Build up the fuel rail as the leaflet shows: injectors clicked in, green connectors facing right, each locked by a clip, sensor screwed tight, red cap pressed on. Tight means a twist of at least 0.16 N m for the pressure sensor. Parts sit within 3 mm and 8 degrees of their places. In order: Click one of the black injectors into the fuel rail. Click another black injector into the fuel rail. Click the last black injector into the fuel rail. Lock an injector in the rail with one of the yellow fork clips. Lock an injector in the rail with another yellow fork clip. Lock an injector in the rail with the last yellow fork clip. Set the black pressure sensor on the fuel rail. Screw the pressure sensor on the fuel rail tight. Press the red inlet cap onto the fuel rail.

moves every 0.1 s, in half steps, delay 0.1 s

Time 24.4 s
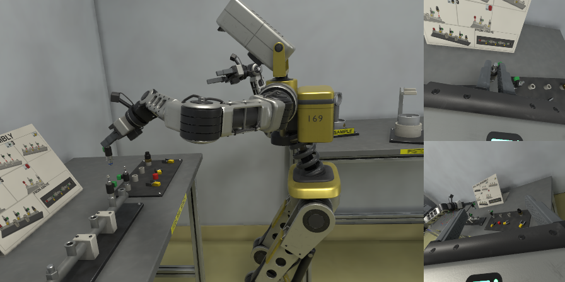C515 R498531626409507459464534587110e567597641 L411566497422557525530499595014e492538422

L497492396499532501500
L499496397500532500500
L502502397500532500500
L503508398499532501500
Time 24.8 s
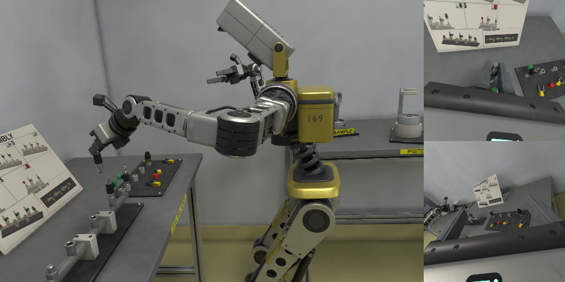C515 R498531626409507459464534587110e567597641 L411564474430557542551499586014e509543412

L506518401499532501500
L509528407500532500500
L510540427501532501500
L510550451501532501500
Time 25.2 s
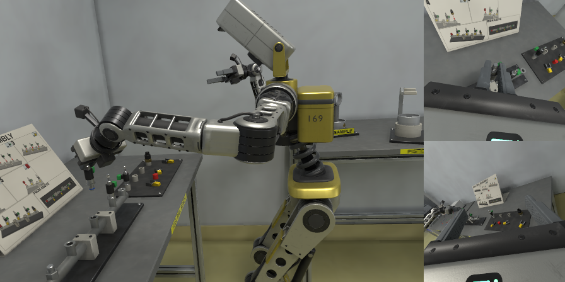C515 R498531626409507459464534587110e567597641 L413568452442557558570499571014e516545409

L507548475500526503500
L505540493500520503500
L503524500
L500508500500504500500
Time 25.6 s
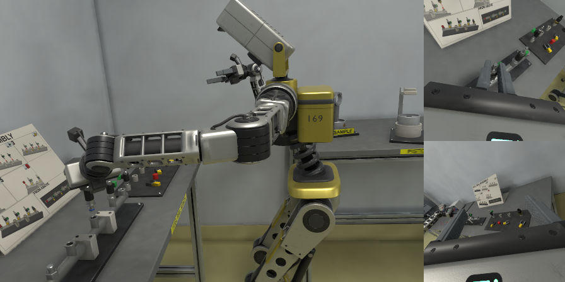C515 R498531626409507459464534587110e567597641 L414578445453556569583500556014e512545410

hold
hold
L501506501
L501512501
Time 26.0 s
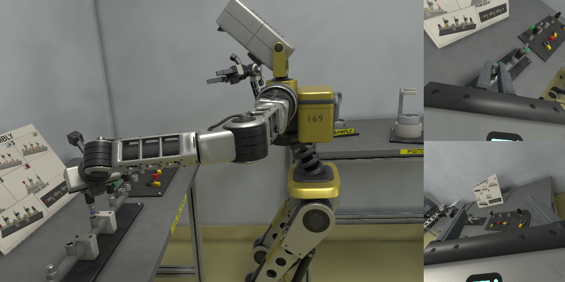C515 R498531626409507459464534587110e567597641 L414579445455556570584500555014e512545411

L501518501
L500520500
L500522500
L501524501500500500500
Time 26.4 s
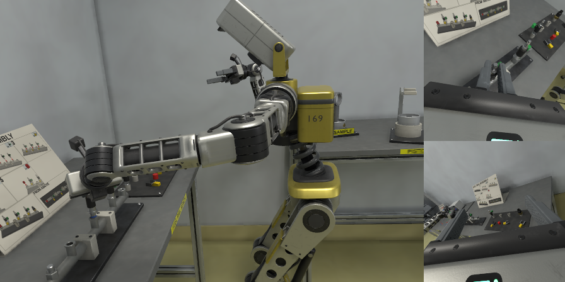C515 R498531626409507459464534587110e567597641 L415582445454556569584500555014e512546410

L501522501
L500520500
L500526500
L500532500
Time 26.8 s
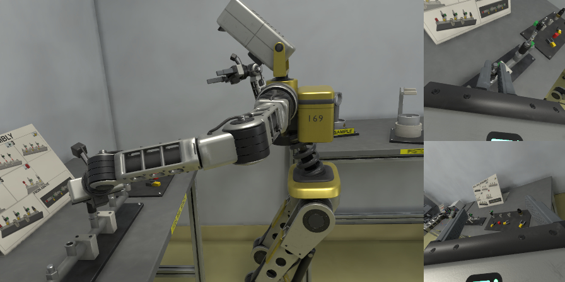C515 R499531626409507459464534587110e567597641 L415585445453554570584501555014e511546411

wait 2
L500532503
hold
L500528503
L500516503
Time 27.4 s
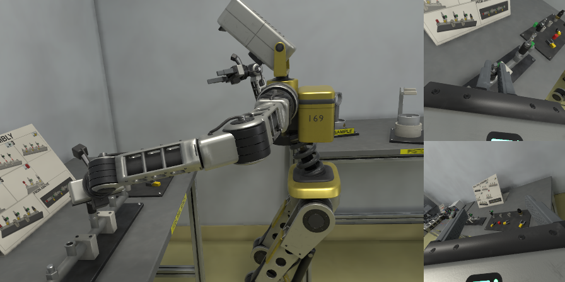C515 R499531626409507459464534587110e567597641 L415586445453553570583501555014e512546410

L500504503495500494520
L500502503
hold
hold
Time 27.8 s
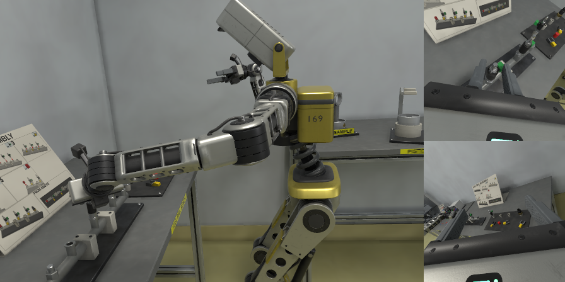C515 R498532626409507459464534587110e567597641 L415586445454555569583500555034e512546410

L500496497
L507480486500496500500
L514464480500490500500
L517460498499478499500
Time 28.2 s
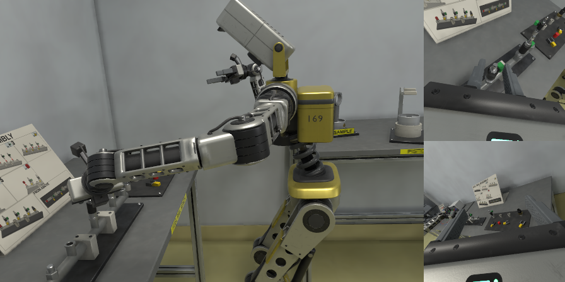C515 R498531626409507459464534587110e567597641 L415584444453556569583500556034e513546410

L513462523499468499500
L508472549499464499500
L506482561499462499500
L504490565500464500500
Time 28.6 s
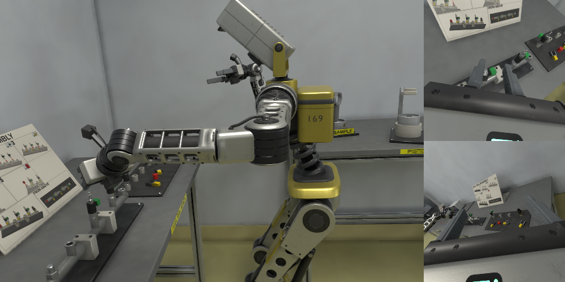C515 R498531626409507459464534587110e567597641 L418576448440557556569501573034e522546407

L504496565500466500500
L503500567501466499500
L502500565501466499500
L500502564499466499500
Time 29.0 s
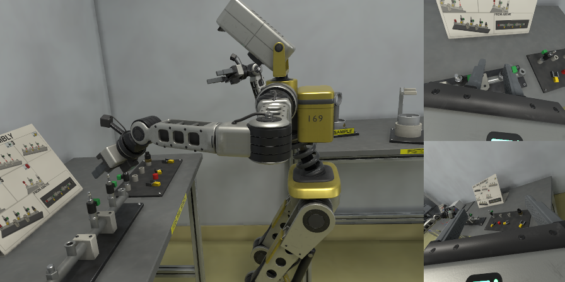C515 R498531626409507459464534587110e567597641 L419575463428558538547501588034e522545407

L500504567499464499500
L501504571500460500500
Re500500500 L501504574501460501500e405496549
L502506575501462501500
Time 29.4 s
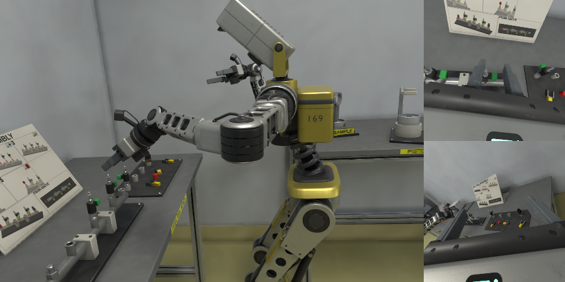C515 R498531626409507459464534587110e567597641 L419576479421559517522501598034e507546412

L502506575501462501500
L504512577501460499500
L504512577500460500500
L504516577500462500500e416502619
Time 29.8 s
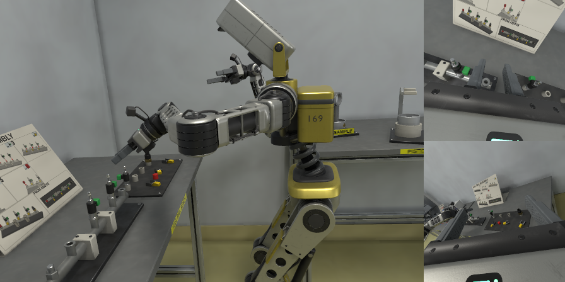C515 R498531626409507459464534587110e567597641 L419577496419558494493500600034e484545429

L504518580500462500500e430492626
L502518581500462500500e446476636
L502520584500464500500e461466641
L502522584500464500500e478464645
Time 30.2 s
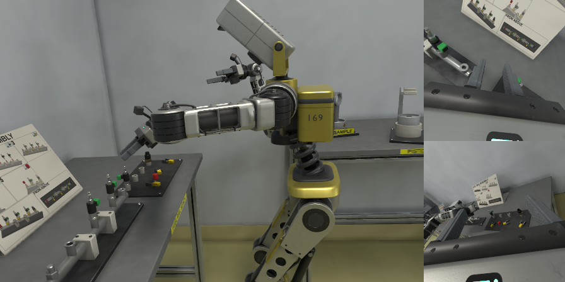C515 R498531626409507459464534587110e568597641 L420581513424558471464500593034e468543458

L501526582500464500500e494470644
L498530574499464501500e507488638
L495532561500464503500e518498623
L492534539501464501500e522510601
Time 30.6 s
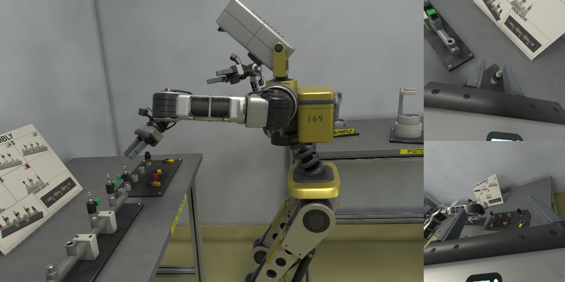C515 R498531626409507459464534587110e567597641 L419587531435557449439501579034e465538489

L490530516501464501500e521524578
L493524501500472500500e515524551
L496512498500488500500e506516522
hold
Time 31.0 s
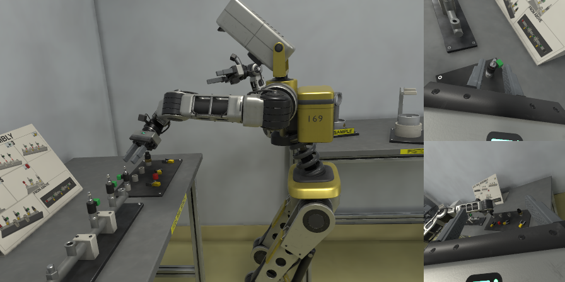C515 R498532626409507459464534587110e567597641 L418594536450556434421501561034e469542507

hold
L500500500500500500500
hold
hold
L491516490500496500500
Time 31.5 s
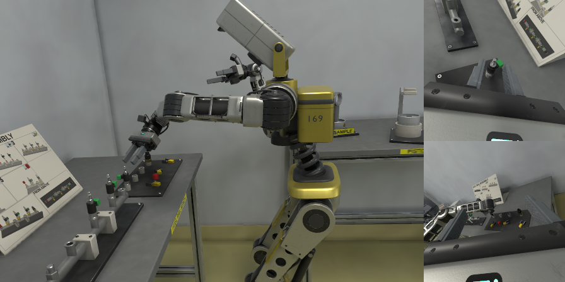C515 R498531626409507459464534587110e567597641 L418594536450556433420500560034e470542507

L483530478500494500500
L482532476500496500500
L486524481
L492512491
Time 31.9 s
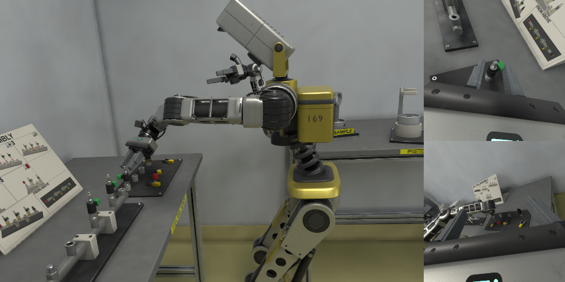C515 R498531626409507459464534587110e567597641 L415599532453556432418500557034e469546507

L497504497
hold
hold
L500498500500500500466
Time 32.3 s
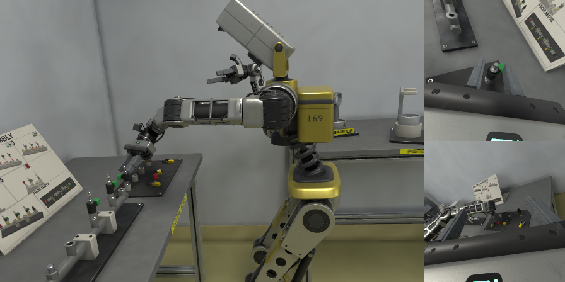C515 R498531626409507459464534587110e567597641 L414601531452556432418500557034e469547506

hold
hold
hold
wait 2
L500474500
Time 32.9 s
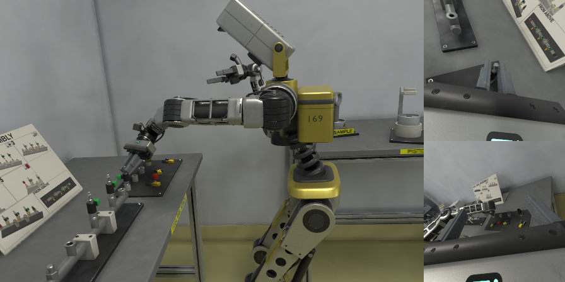C515 R498531626409507459464534587110e567597641 L414600531453556432418500557014e469546506

L500446497500502500500
L498430480500510500500
L497432457500520500500
L492448430501528499500
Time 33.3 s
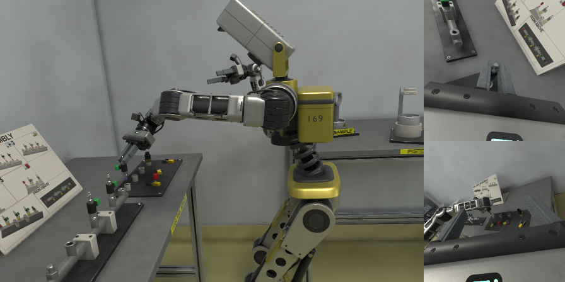C515 R498532626409507459464534587110e567597641 L414589528448556435422500562014e468540501

L489468411501534499500
L488480401501536499500
L488482401500536497500
L488484404499536499500e536476362
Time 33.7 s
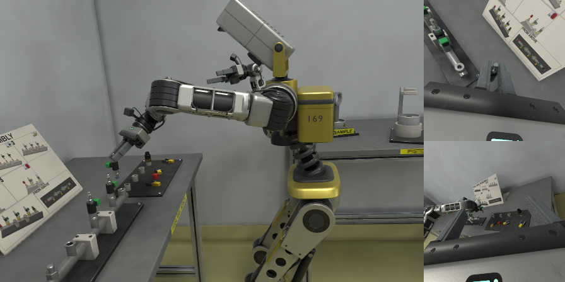C515 R498531626409507459464534587110e567597641 L411582508434557451441500581014e467529472

L488484404500538500500e549484366
L489484406500538500500
L489484406500536497500
L489486406499536499500
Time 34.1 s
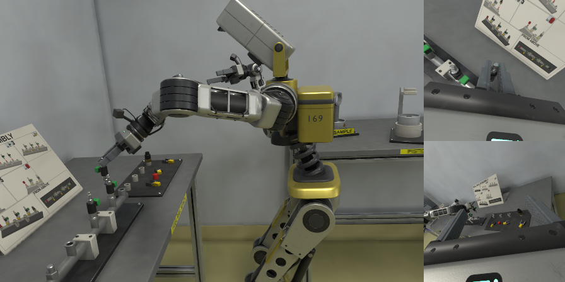C515 R498531626409507459464534587110e567597641 L409578487423558472466500594014e478526442

L490486407500538500500
L490484407500538500500
L490484404500536500500
L492486406500536500500
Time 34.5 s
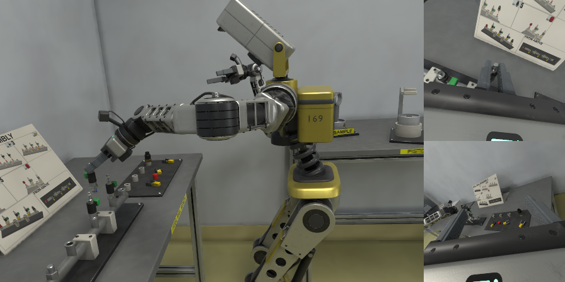C515 R498531626409507459464534587110e567597641 L407575466419558495494500600014e498535418

L494486409500538500500
L497486412499538501500
L500488415499536501500
L502492415499534501500
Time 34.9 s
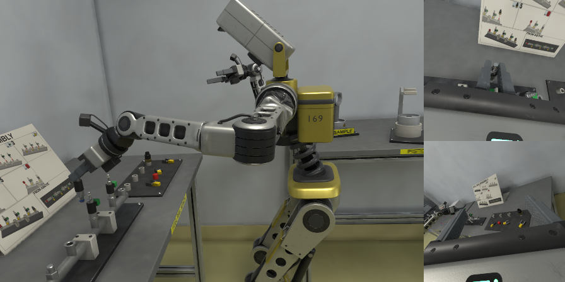C515 R498531626409507459464534587110e567597641 L406572446421558518522499598014e515546409

L504494414499536501500
L507500414499538501500
L509504417500538503500
L512514428501538501500
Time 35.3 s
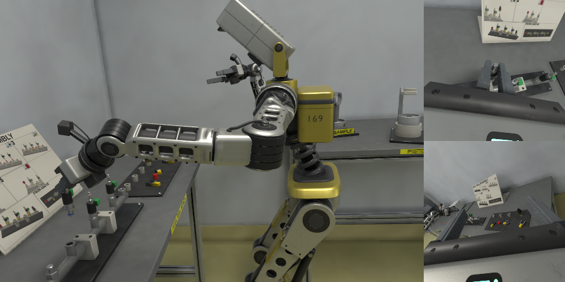C515 R498531626409507459464534587110e567597641 L408571426428558539547500588014e519548408

L513524443501538501500
L512530465500534503500
L508532485500528503500
L502522496499518501500
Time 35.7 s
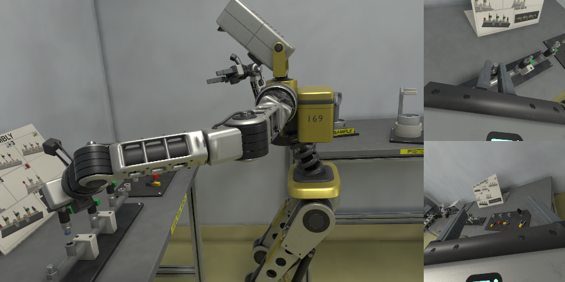C515 R498531626409507459464534587110e567597641 L411576416439556556567499574014e512544410

L500508500
L500502500
hold
hold
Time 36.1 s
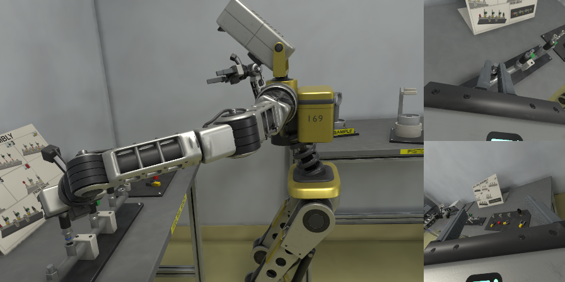C515 R498531626409507459464534587110e567597641 L411579416443556560573500568014e508543412

L501504501
L501510501501500501500
L500516500
L500520500
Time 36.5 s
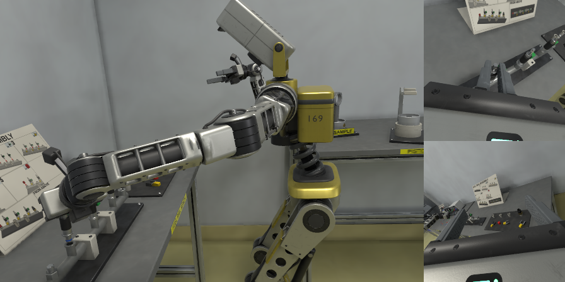C515 R498531626409507459464534587110e567597641 L411580416443556560573500568014e508543412

L500520500
L500522500
L500522500
L500522500
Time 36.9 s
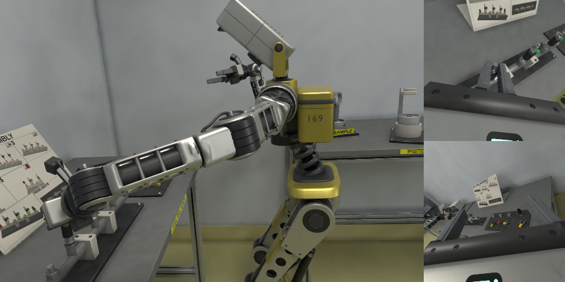C515 R498531626409507459464534587110e567597641 L411585416443556560573500568014e507544412

L500526500
L500532500
L501534499
hold
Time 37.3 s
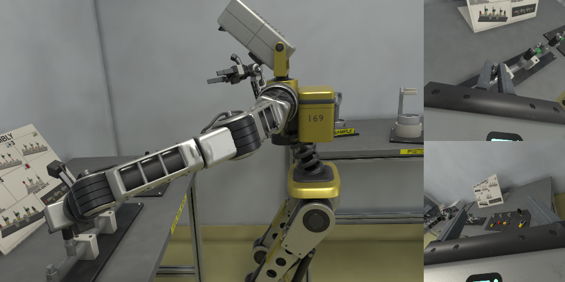C515 R499531626409507459464534587110e567597641 L411585416441553561573501569014e507544413

hold
L500516500
L500504500496502493520
L499502501
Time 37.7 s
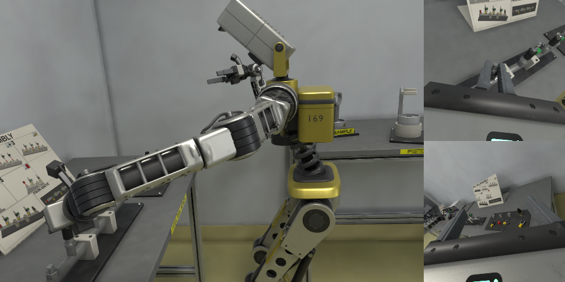C515 R499532626409507459464534587110e567597641 L411586416442554561573500569018e507544413

hold
L501496501
L504496499
L513480491500498500500
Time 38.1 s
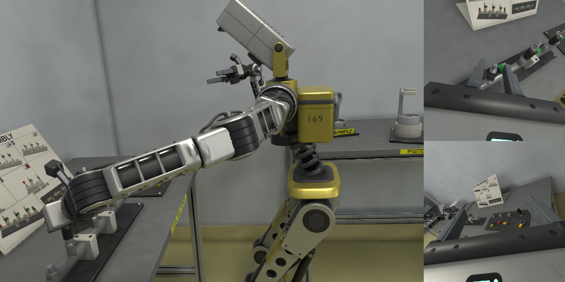C515 R498531626409507459464534587110e567597641 L411586416443555561573500568034e506544413

L525464492
L536472519500494500500
L541486552500492500500
L542494575500490500500
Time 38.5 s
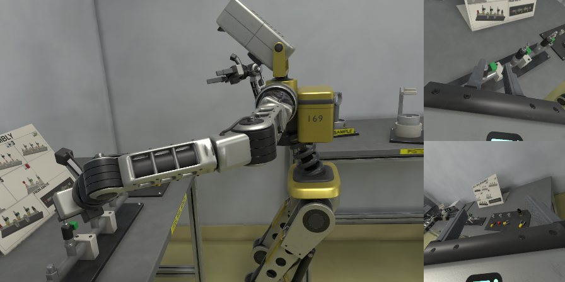C515 R498531626409507459464534587110e567597641 L417580418441556559571500571034e515546409

L540502590500490500500
L536506601500490500500
L535508606500492500500
L532512605500492500500
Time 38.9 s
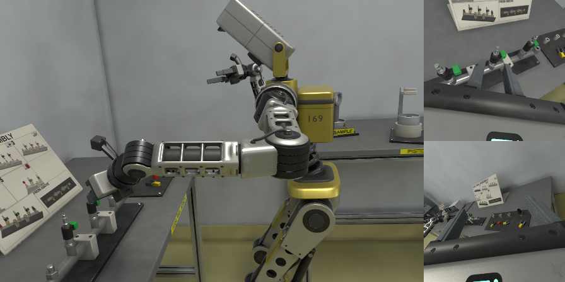C515 R498531626409507459464534587110e567597641 L425581439436556553565501576034e531553406

L529514605501492499500
L526514605500492497500
L523514605499492496500
L523516605499492496500
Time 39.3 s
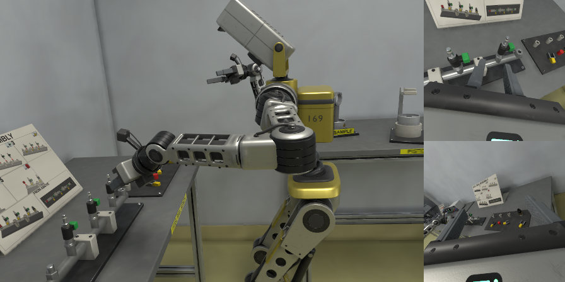C515 R498531626409507459464534587110e567597641 L431584462434557549559500580034e534550406

L523518605500492497500
L520518605499492499500
L519520603497490497500
L518520602499490496500
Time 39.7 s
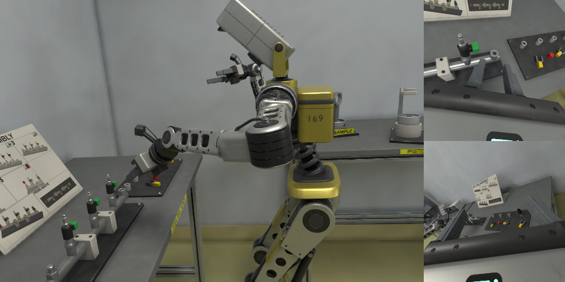C515 R498531626409507459464534587110e567597641 L435588485432559544555501584034e523547407

L518522602499492496500
Re500500500 L519526603498492494500e384484562
L519528603498492494500e382488578
L518530599498494494500e391494594
